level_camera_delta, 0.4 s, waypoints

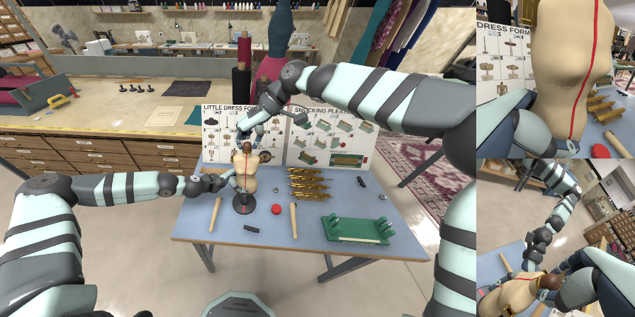R 29 295 353, -1 100 0, -99 -1 -11, 14, tips 14 22 105, 12 60 105, 5 37 58, -8 35 52. L 33 479 352, 83 53 -15, -18 1 -98, 54, tips 12 -9 105, 18 -77 107, 4 -75 106, -10 -74 102. Base. Head 5 44. Camera 620, 0 70 71, 100 0 0

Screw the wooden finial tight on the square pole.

R500500500500500500493t483505500i516494500m500500500r500500500 L500500501500500500485t500486499i500499500m500508499r500503500 B500500500
